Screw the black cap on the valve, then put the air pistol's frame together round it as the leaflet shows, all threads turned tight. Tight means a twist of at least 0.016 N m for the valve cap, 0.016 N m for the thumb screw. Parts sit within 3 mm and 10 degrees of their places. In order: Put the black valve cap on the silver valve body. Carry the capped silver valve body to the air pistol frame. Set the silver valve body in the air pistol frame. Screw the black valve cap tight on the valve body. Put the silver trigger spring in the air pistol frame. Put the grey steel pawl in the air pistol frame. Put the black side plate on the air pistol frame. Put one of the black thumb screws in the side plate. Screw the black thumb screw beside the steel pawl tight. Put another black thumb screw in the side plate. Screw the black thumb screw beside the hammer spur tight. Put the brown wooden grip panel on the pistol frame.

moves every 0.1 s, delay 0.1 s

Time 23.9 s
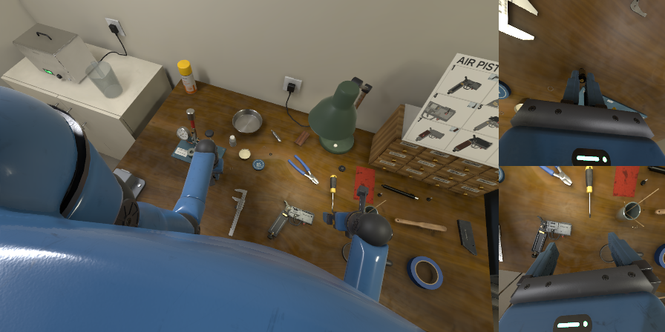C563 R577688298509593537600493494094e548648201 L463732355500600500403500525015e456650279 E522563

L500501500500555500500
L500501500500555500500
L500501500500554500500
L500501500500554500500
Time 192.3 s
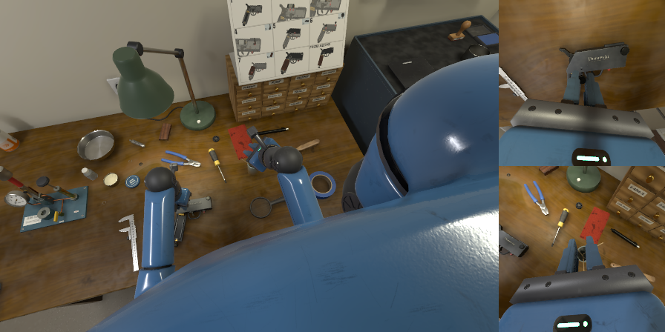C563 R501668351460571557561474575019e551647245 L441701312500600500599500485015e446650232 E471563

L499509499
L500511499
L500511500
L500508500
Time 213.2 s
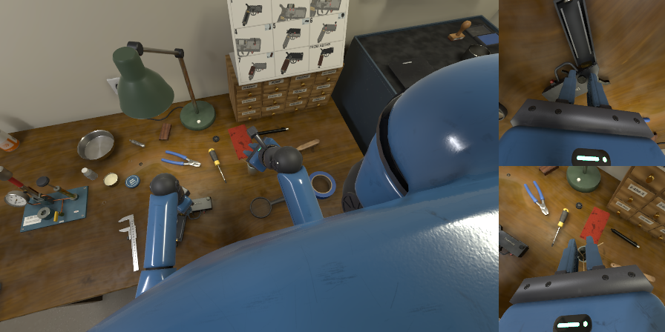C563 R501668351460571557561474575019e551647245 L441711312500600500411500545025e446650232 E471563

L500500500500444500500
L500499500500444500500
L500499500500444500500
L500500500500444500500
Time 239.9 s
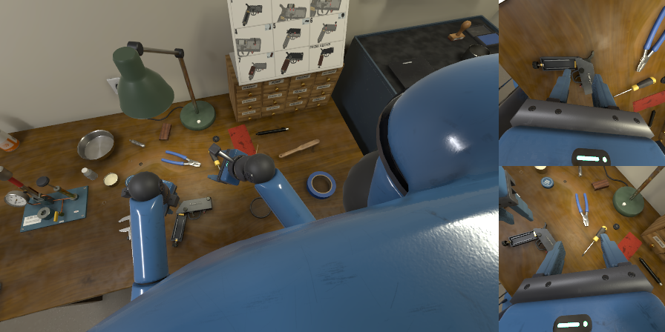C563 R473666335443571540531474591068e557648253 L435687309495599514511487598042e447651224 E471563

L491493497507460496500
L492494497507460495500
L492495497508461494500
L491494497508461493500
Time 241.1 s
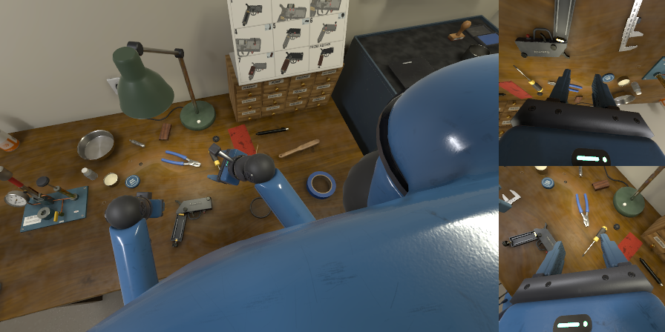C563 R473666335442571540531474591068e557648253 L423680305486592536402493480042e449651210 E471563

L492496497511463487500
L492495497512464486500
L492495496512464485500
L491495497511464485500
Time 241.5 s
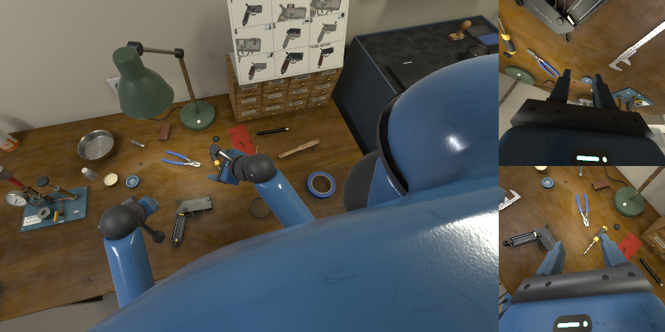C563 R473666335442571540531474591068e557648253 L419678304484589543430520432042e451650206 E471563

L492496497511464484500
L492495497512465484500
L492495497513465483500
L491495496513465482500
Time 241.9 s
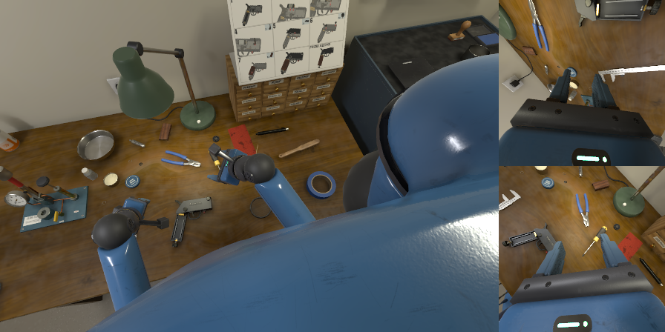C563 R473666335442571540531474591068e557648253 L416676302481585549482546413042e453649202 E471563

L491495496513466482500
L491495497513467481500
L490494497514467480500
L489494496514468480500
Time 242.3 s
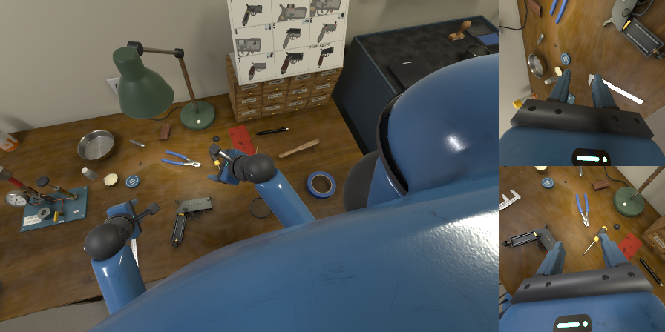C563 R473666335442571540531474591068e557648253 L411673301479581555540559430042e456648199 E471563

L490495496514468480500
L489494496514468479500
L489493495514470478500
L488493495513472479500
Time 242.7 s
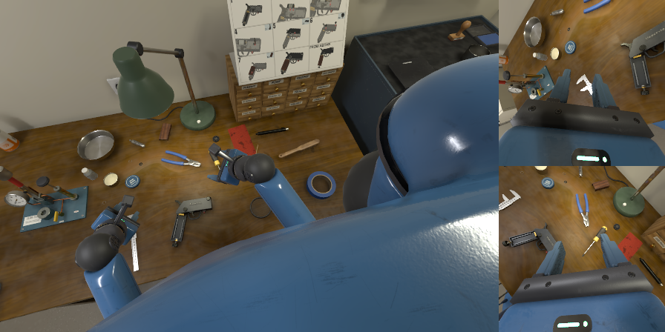C563 R473666335442571540531474591068e557648253 L407671299476576561583548472042e460647197 E471563

L488493496512475481500
L490494496510480485500
L491495497508484488500
L494497498505491493500
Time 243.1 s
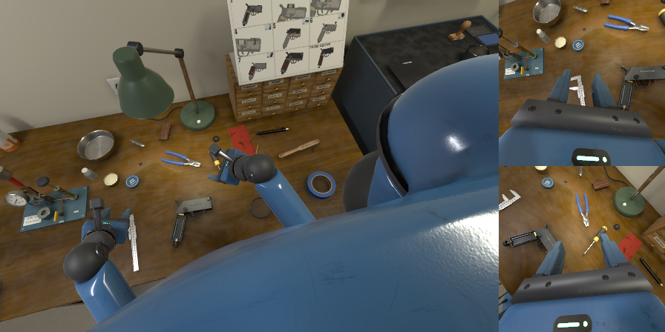C563 R473666335442571540531474591068e557648253 L402668297474572565596527508042e463647198 E471563

hold
hold
hold
B501502504
B504508513
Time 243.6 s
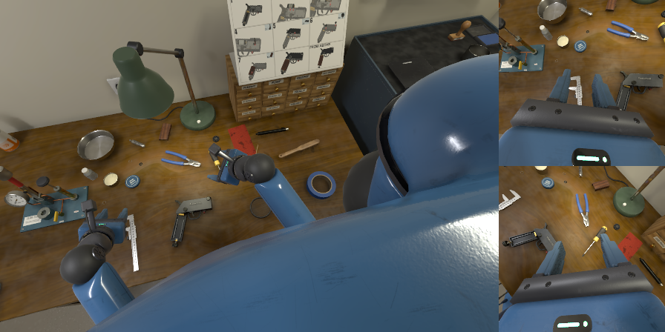C563 R473666335442571540531474591068e557648253 L401668297474571565596525510042e463647198 E471563

B509516527
B513524541
B516531552
B518537561
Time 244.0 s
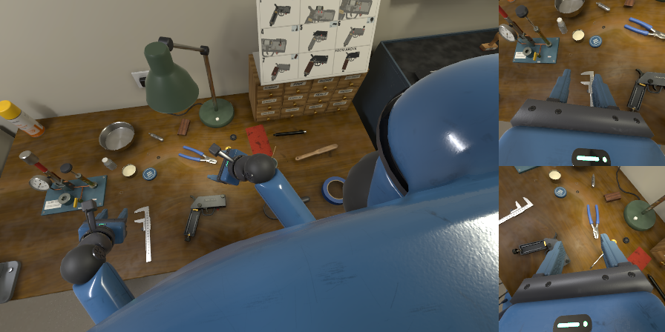C563 R473666334442571540531474591068e556648253 L401668297474571565596526510042e462647197 E471563

R498500499500500499500 B519541568
B520542571
B520542571
B519541568
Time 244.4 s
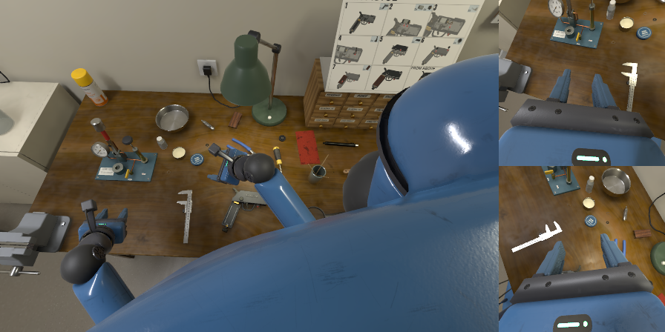C563 R474666335443572540531474591068e557648253 L402668297474571565596525510042e464647197 E471563

B517538563
B515532555
B513526546
B510518533
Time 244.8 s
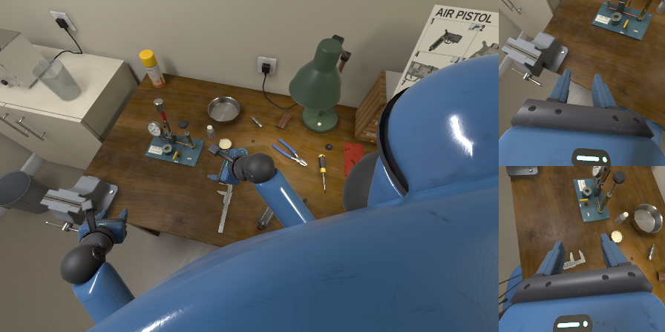C563 R474666335443572540531474591068e560648252 L402668297475572565596525510042e466647198 E471563

B506510519
hold
hold
hold
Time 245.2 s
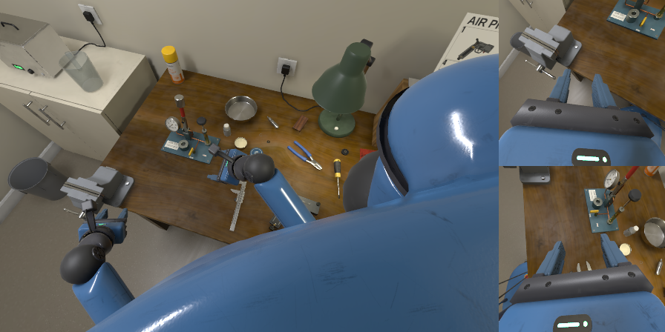C563 R474666335443572540531474591068e557648253 L402668297475571565596525510042e464647198 E471563

hold
hold
hold
hold
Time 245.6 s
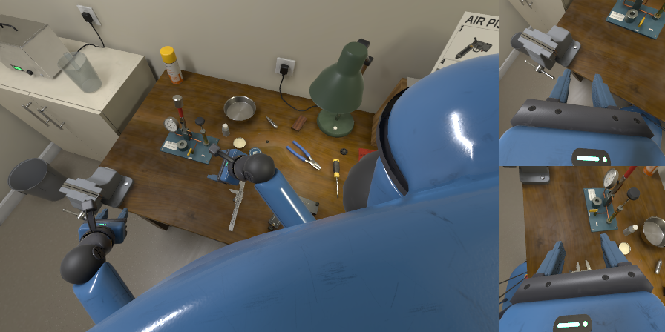C563 R474666335443572540531474591068e557648253 L402668297474571565596525510042e464647198 E471563

hold
hold
hold
R506502506503497497500
